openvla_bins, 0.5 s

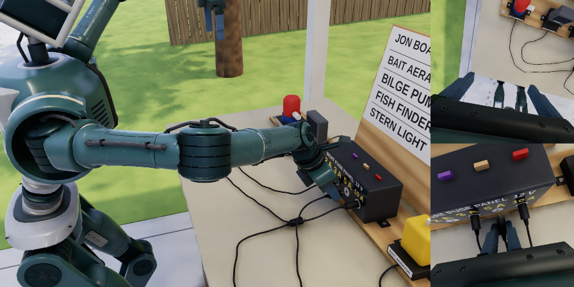R 292 123 946, 55 66 51, 22 48 -85, 17. L -2 -342 1164, 7 86 50, 29 46 -84, 110. Base. Camera 1496, -7 -86 -50

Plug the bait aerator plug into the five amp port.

135 127 132 128 128 128 0 128 128 128 128 128 128 255 128 128 128
